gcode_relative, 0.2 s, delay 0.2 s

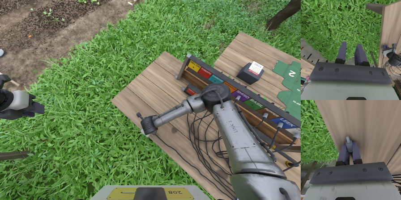R 291 6 12, 0 0 -100, 77 -63 0, 12. L 330 450 333, 0 0 -100, 34 -94 0, 25. Base. Head 0 69. Camera 216 0 741, 36 0 -93, 0 -100 0

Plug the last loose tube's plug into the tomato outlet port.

T1 G91 G1 X11.6 Y-15.4 Z11.3 A0.1 B0.0 C-5.7 S0.4
